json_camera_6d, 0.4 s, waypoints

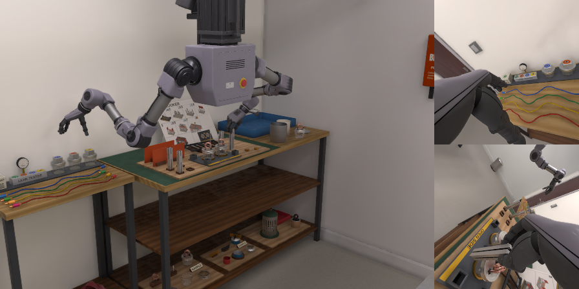R 92 -83 2823, -29 81 51, -69 20 -70, 17, tips 15 30 124, 22 62 126, 5 62 125, -12 42 56, -28 40 51. L -695 -62 2266, -7 93 37, 98 13 -15, 96, tips 15 12 123, 26 -105 124, 5 -106 125, -16 -106 122, -40 -102 103. Base. Camera 897, 0 -96 -28
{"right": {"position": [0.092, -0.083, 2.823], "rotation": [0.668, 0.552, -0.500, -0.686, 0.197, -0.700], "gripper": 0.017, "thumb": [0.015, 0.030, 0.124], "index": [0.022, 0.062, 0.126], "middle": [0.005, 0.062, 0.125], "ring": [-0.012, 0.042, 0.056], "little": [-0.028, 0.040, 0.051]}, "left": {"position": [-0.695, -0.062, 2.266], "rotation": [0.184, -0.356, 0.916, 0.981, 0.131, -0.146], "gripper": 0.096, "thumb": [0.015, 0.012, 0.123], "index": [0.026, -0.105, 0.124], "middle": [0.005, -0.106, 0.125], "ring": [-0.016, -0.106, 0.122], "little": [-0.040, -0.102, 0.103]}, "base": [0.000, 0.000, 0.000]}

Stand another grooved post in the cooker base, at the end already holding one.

{"right": {"position": [0.116, -0.083, 2.874], "rotation": [0.661, 0.549, -0.511, -0.698, 0.202, -0.687], "gripper": 0.002, "thumb": [0.017, 0.052, 0.117], "index": [0.021, 0.049, 0.122], "middle": [0.005, 0.052, 0.121], "ring": [-0.011, 0.041, 0.057], "little": [-0.027, 0.039, 0.052]}, "left": {"position": [-0.695, -0.062, 2.267], "rotation": [0.184, -0.356, 0.916, 0.981, 0.131, -0.146], "gripper": 0.096, "thumb": [0.015, 0.012, 0.123], "index": [0.026, -0.105, 0.124], "middle": [0.005, -0.106, 0.125], "ring": [-0.016, -0.106, 0.122], "little": [-0.040, -0.102, 0.103]}, "base": [0.000, 0.000, 0.000]}
